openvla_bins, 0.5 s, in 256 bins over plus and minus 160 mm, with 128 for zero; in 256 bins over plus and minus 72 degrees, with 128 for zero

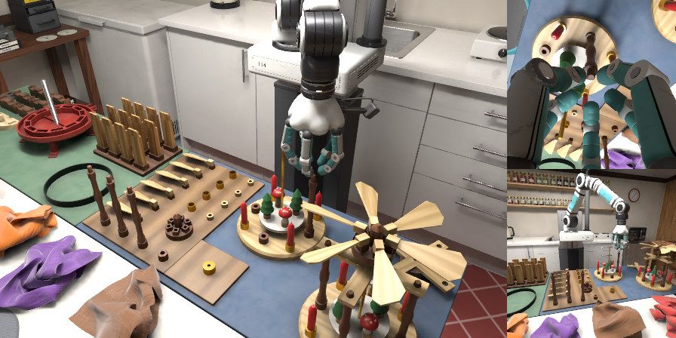R 116 -11 810, 2 83 56, -86 30 -41, 28, tips 0 -22 147, 21 -7 147, 13 18 147, -13 18 146, -21 -7 147. Base. Camera 1509, -2 -82 -57

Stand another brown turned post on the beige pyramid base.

53 121 119 128 128 128 46 128 128 128 128 128 128 128 128 128 128 128 128 128 128 128 128 128 128
